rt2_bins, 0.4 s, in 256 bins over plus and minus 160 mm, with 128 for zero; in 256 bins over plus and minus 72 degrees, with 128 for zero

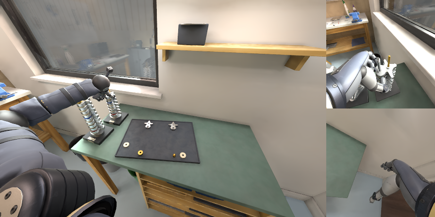R 515 -359 279, 0 0 -100, 100 0 0, 96, tips 15 -12 123, 21 106 124, 4 106 125, -13 107 122, -28 104 102. L 476 665 198, 51 14 -85, 26 -97 -1, 31, tips 16 -15 107, 16 -78 108, 6 -44 72, -10 -42 62, -21 -39 57. Base. Head 30 36. Camera 126 44 559, 69 41 -59, 51 -86 0

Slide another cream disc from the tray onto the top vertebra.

0 128 128 128 128 128 128 0 128 128 128 128 128 128 128 128 128 128 128 128 128 128 128 119 117 163 128 128 128 188 128 125 127 128 130 128 128 128 128 128 129 131 128 128 130 128 128 128 128 128
